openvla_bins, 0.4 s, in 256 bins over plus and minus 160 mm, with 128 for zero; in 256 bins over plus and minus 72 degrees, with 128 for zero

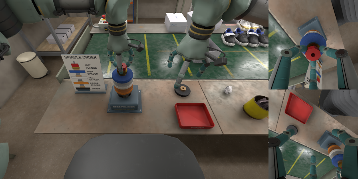R 182 -58 443, 0 64 77, -100 1 -1, 114, tips 0 -65 146, 56 33 146, -56 33 146. L -56 -102 513, 0 64 77, 1 77 -64, 40, tips 0 28 147, 25 -14 147, -24 -14 146. Base. Head 0 50. Camera 1385, 0 -64 -77

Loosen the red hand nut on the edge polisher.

128 128 128 128 128 128 205 128 128 128 128 128 128 128 128 128 128 128 128 128 92 85 39 128 110 119 107 140 113 148 140 114 128 128 128 128 128
